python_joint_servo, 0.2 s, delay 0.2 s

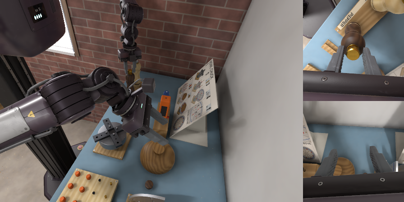R joints -2 40 -4 126 -44 -60 75, 523 -240 318, 74 0 -67, 0 -100 0, 60. L joints 93 58 -121 122 -65 -13 -90, 353 234 203, 0 1 -100, 88 48 0, 34. Torso joints 947. Base. Camera 481 -518 680, 1 74 -67, 100 6 8
right.servo_j([-0.038, 0.691, -0.077, 2.203, -0.776, -1.050, 1.318])
right.gripper.move(0.060)
left.servo_j([1.629, 1.006, -2.106, 2.128, -1.141, -0.227, -1.577])
left.gripper.move(0.034)
torso.move(0.947)
base.move(0.000, 0.000, 0.000)

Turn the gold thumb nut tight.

left.servo_j([1.562, 1.020, -2.024, 2.118, -1.184, -0.240, -0.699])
